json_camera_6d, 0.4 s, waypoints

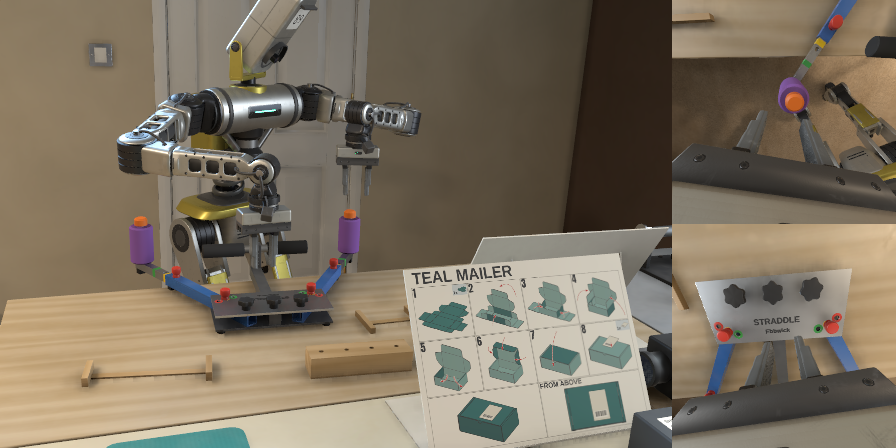R -160 83 1613, -4 96 28, -92 8 -39, 29. L 54 -90 1962, -3 96 28, -100 -1 -8, 46. Base. Camera 670, 4 -96 -28
{"right": {"position": [-0.160, 0.083, 1.613], "rotation": [0.393, 0.273, -0.878, -0.919, 0.080, -0.387], "gripper": 0.029}, "left": {"position": [0.054, -0.090, 1.962], "rotation": [0.070, 0.280, -0.958, -0.997, -0.011, -0.076], "gripper": 0.046}, "base": [0.000, 0.000, 0.000]}

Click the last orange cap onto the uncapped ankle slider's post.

{"right": {"position": [-0.220, 0.002, 1.657], "rotation": [0.779, 0.203, -0.593, -0.625, 0.197, -0.755], "gripper": 0.029}, "left": {"position": [0.121, -0.127, 2.040], "rotation": [0.331, 0.281, -0.901, -0.943, 0.063, -0.326], "gripper": 0.046}, "base": [0.000, 0.000, 0.001]}
